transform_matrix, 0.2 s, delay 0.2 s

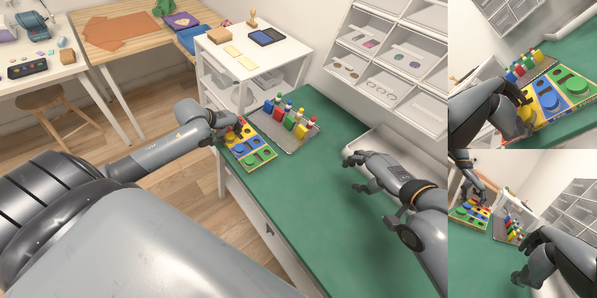R 494 -144 136, 24 20 -95, 73 60 32, 44, tips 17 17 124, 26 77 125, 6 77 125, -15 77 121. L 494 245 54, 14 -7 -99, -93 34 -15, 45, tips 17 -16 123, 26 -77 125, 6 -77 124, -13 -40 66. Base. Camera 111 37 610, 48 29 -83, 52 -85 0
right matrix: -0.633 0.735 0.243 0.494 0.774 0.600 0.203 -0.144 0.003 0.316 -0.949 0.136; gripper: 0.044; thumb: 0.017 0.017 0.124; index: 0.026 0.077 0.125; middle: 0.006 0.077 0.125; ring: -0.015 0.077 0.121
left matrix: -0.347 -0.927 0.140 0.494 -0.938 0.341 -0.069 0.245 0.016 -0.155 -0.988 0.054; gripper: 0.045; thumb: 0.017 -0.016 0.123; index: 0.026 -0.077 0.125; middle: 0.006 -0.077 0.124; ring: -0.013 -0.040 0.066
base: 0.000 0.000 0.000

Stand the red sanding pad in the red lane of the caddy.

right thumb: 0.017 0.016 0.124; index: 0.026 0.076 0.125; ring: -0.015 0.076 0.121
left matrix: -0.347 -0.927 0.140 0.497 -0.938 0.340 -0.070 0.244 0.017 -0.156 -0.988 0.068; gripper: 0.044; thumb: 0.017 -0.015 0.123; index: 0.027 -0.077 0.125
